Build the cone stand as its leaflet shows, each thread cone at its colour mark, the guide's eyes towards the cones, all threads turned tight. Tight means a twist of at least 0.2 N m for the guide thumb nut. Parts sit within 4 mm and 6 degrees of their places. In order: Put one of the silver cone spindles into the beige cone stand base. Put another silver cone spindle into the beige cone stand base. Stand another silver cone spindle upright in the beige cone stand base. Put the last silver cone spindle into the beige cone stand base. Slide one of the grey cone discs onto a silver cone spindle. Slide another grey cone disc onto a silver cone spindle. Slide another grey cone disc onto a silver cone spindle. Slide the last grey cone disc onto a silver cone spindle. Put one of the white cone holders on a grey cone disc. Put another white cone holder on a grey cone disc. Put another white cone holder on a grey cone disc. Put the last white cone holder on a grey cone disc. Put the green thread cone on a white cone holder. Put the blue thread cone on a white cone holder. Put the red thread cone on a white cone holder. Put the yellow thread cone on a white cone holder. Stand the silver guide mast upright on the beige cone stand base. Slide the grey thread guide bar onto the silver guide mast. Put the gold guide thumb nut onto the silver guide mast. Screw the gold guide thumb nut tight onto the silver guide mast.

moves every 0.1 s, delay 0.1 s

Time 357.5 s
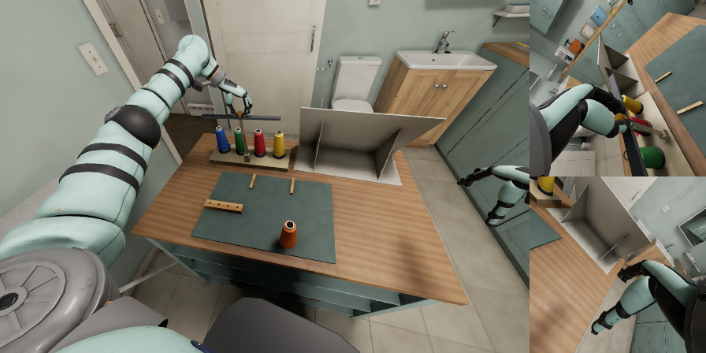C548 R605581303500600500521500598081t513490603i518589604m503590605e626524211 L473576394500600500400500493017t518475604i519447604m506442605e430546327

L500499499t495508500i500493501m500497500
Lt494508501m499498500
L500498499500494500500i501496501
L500498499500484500500t499502500
L499498498500471500500
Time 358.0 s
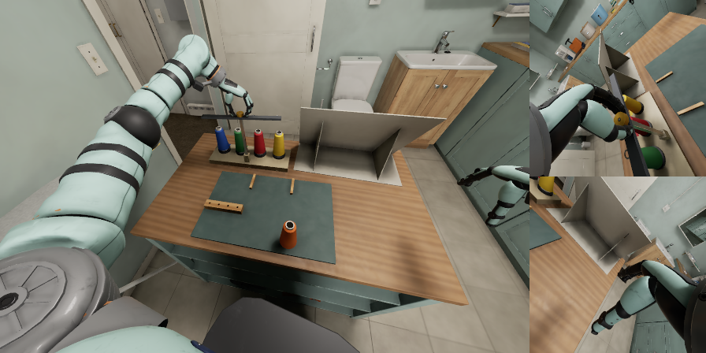C548 R605581303500600500521500598081t513490603i518589604m503590605e626524211 L473576395499600500401499486032t512484605i520439605m505438605e426547326

L498498498500458500500t501499500i500499500
L499498498500451499500
L500498498501449499500
L501498498501449499500
L501498499500449499500
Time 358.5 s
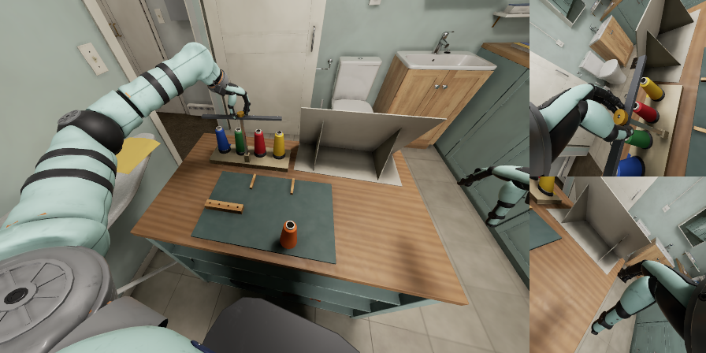C548 R605581303500600500521500598081t513490603i518589604m503590605e627524211 L473576394499600500446499416032t513483604i520438606m505438605e412542321

L500498500500449500500
L500498500501448500500e528484510
L500498499501448500500
L500497499500448501500
L500497499500454501500t500495500i500506500m500505500
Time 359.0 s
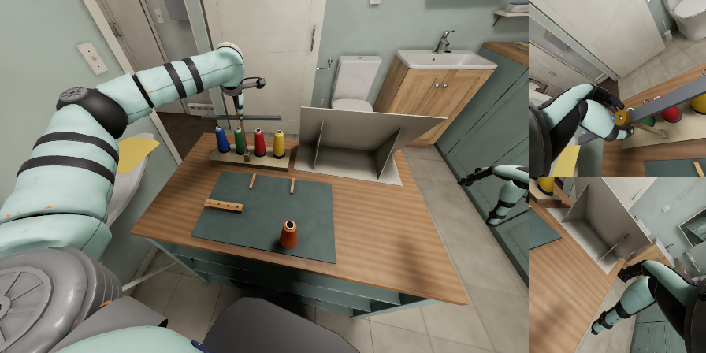C548 R605580303500600500521500598081t513490603i518589604m503590605e626524211 L473576395501600500540500409032t513483604i520438606m505438605e426534325

L500498498500465501500
L500498498500478501500i500506500m500505500
Lt500499500i500502499m500502499
L498499497499499500500t500496499i499502499m500505498
L499499497499501500500t501491498i499504499m499507498
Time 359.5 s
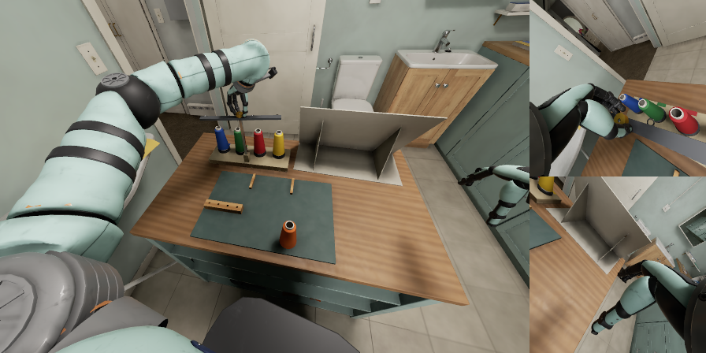C548 R604580303500600500521500598081t513490603i518589604m503590605e626524210 L473575395500600501577501436024t513479605i520445605m506440606e436533326

L499499498499507500500t501488497i499506499m499507498
L500499498499516500500t500492498i500504499m500504499
L499499499500527500500t500492498i500504499m500505499
L499499499500541499500
L498499498499549499500t500491498i499505499m500506498
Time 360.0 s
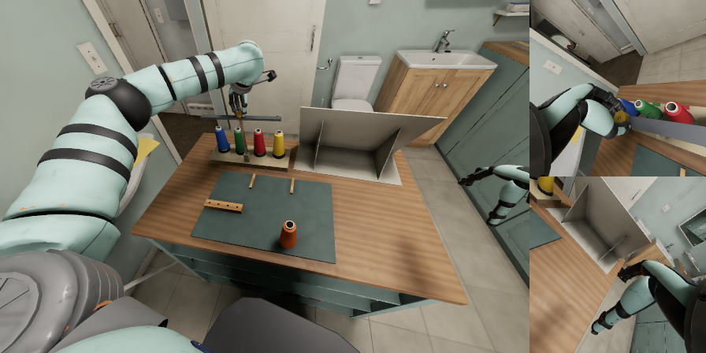C548 R605580303500600500521500598081t513490603i518589604m503590605e626524211 L473576394500600500552500414017t514475604i520447605m505444605e425535325

L498499498500551500500t499490497
L498499499500552500500m500506498
L499499499500552499500
L499499499500552499500
L499499500500552499500
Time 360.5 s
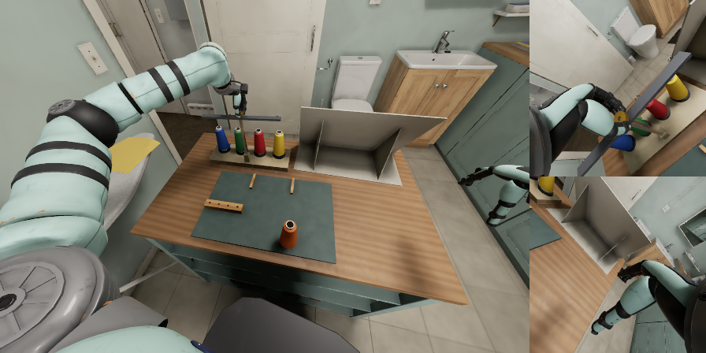C548 R605580303500600500521500598081t513490603i518589604m503590605e626524211 L473576394499600500457499410017t514475604i520447605m505445605e412542321

L499498500499552499500t499491498
L499498500499552499500m500505499
L500499499500546499500t499496499i500502499m500503499
L501499498500535499500t500499500i500499500m500500499
Lt500501500m500499500
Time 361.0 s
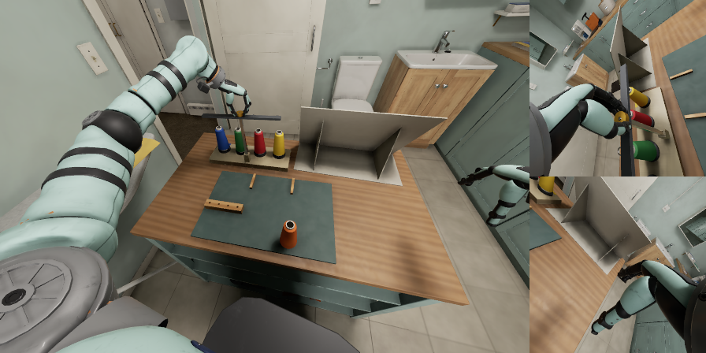C548 R605580303500600500521500598081t513490603i518589604m503590605e626524211 L473576395500600500402500479018t514476604i520447605m505445605e427546326

L500499497500494500500t500501500i500498500m500498500
L499498498500473500500t500502499i500498500m500497500
L498498498500458500500t500502500i500497500m500497500e464496488
L499499498500451500500t499504500i500494500m500496500
L500499498500449499500t499504500i500494500
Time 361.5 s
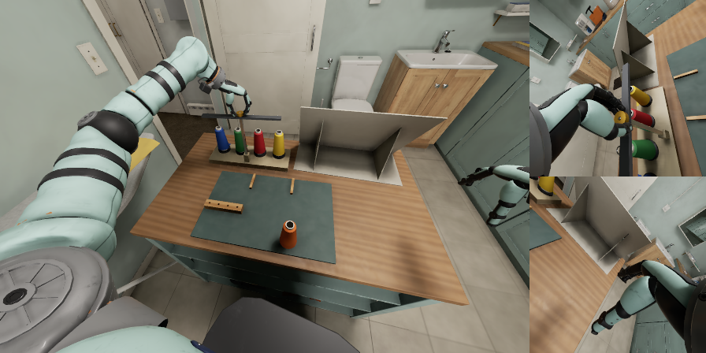C548 R605580303500600500521500598081t513490603i518589604m503590605e627524211 L473576394499600500417499444024t514479604i520444605m505441605e414545322

L501498499500449499500t499503500
L501498499500448499500
L501499499500448500500
L501498499501449500500
L500497499501448501500
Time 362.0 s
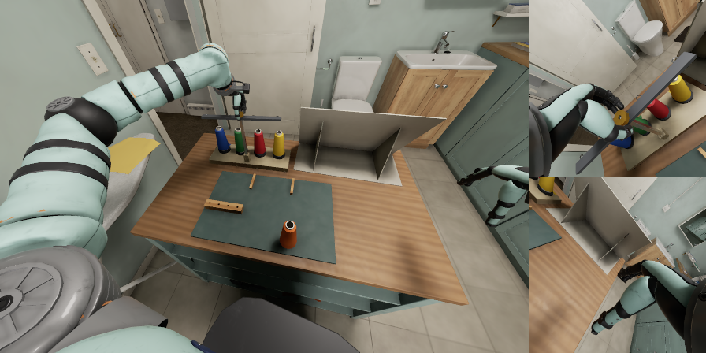C548 R605581303500600500521500598081t513490603i518589604m503590605e626524211 L473576394501600499502499400031t513482604i520438605m505438605e418537323

L499498499500448501500e545487512
L500498499500454501500t500496500i500504500m500505500
L500497499500465501500
L500497498500478501500t500496500i500504500m500505500
Lt500496500i500504500m500500499
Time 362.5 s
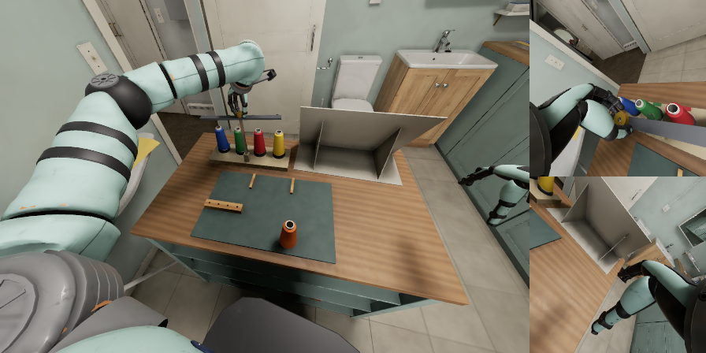C548 R605580303500600500521500598081t513490603i518589604m503590605e626524211 L473576395501600500574500433026t513480604i520442605m506440606e436532326

L498498497t500499500i501500500m499503499
L498498497499502500500t500495499i500501499m499505498
L499498498499507500500t501491498i499503499m499508498
L499498498499515500500t501490497m499509497
L498499497499528500500t501491498i500504500m499508498
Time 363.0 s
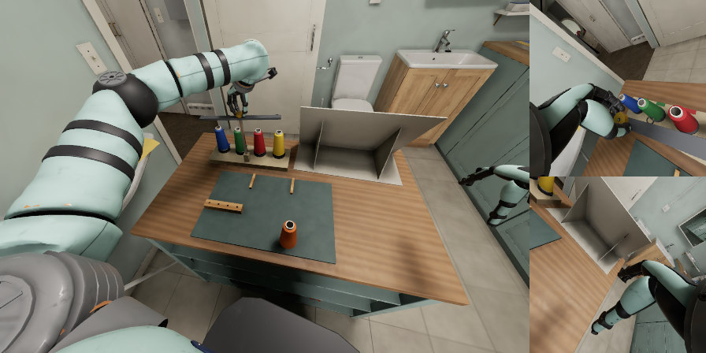C548 R604580303500600500521500598081t513490603i518589604m503590605e626524210 L473575394500600500571500430018t513475604i519445604m505442605e433532326

L499499498500541500500
L499499498500549500500t498493498m500507498
L498499498499552500500t497495498
L498498499499552499500t497493498i500502499m500507498
L498498500500552499500
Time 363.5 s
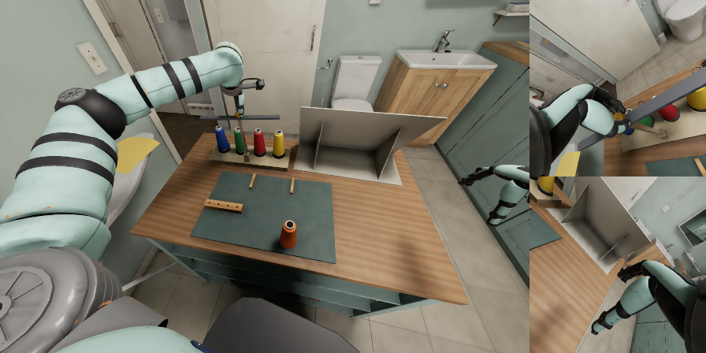C548 R605580303500600500521500598081t513490603i518589604m503590605e626524211 L473576394499600499496499400013t516472603i520449604m505444605e414538322

L498498500500552499500
L498499500500552499500t496493498
L498498500500552499500m500507498
L498498500500552499500
L499498500500547499500t498496499m500504499
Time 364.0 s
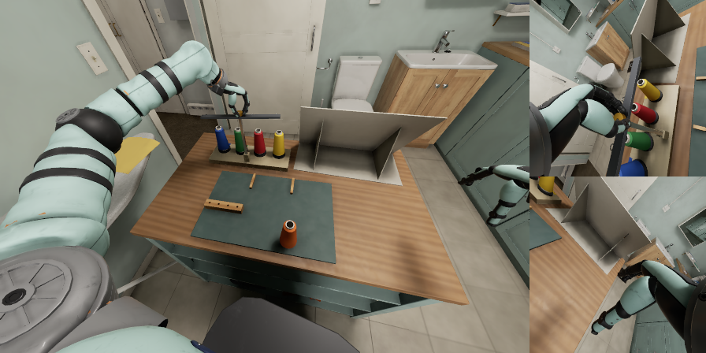C548 R605580303500600500521500598081t513490603i518589604m503590605e626524211 L473576394499600500414499449012t515472603i520450603m505444605e418546323

L500498500500536499500t500499500m500499500
L501499499500523499500t499500500i500499500
L501499498500510500500t498501499i500498500m500498499
Lt498502500i500497501m500497500
Li500496500m500496500
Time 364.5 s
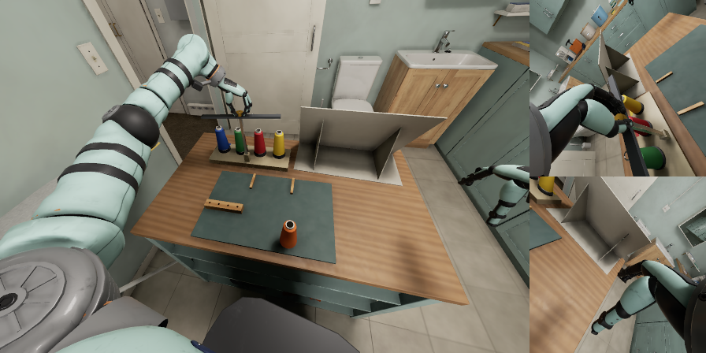C548 R605580303500600500521500598081t513490603i518589604m503590605e626524211 L473576394500600501400500493016t518475604i520449604m505443605e430546327

Lt496507501i500494501m500496501
Lt494508500i500493501
Lt493507500i500496501m501500500
L500498499499491500500t497505500i500495501m500499500
L500498498500479500500t500502500
